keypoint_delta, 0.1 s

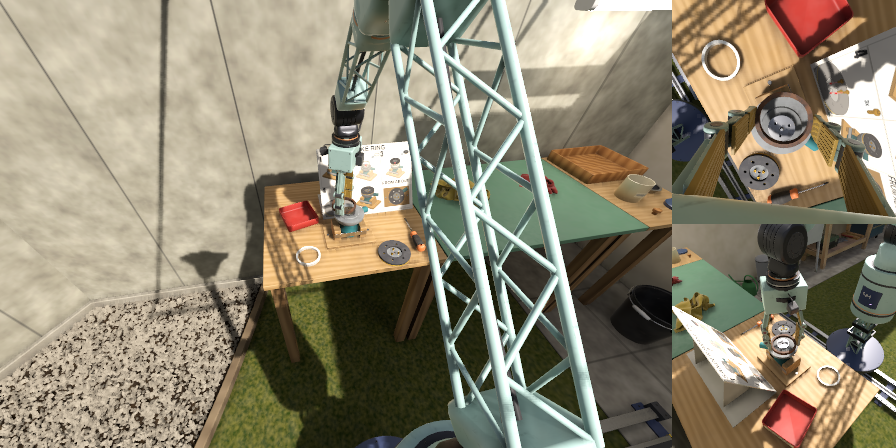R 30 612 806, 0 100 0, 32 0 95, 92. Base. Camera 778, 0 67 74, 100 0 0

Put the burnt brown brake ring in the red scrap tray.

R457494520503500509497500491 B500500500
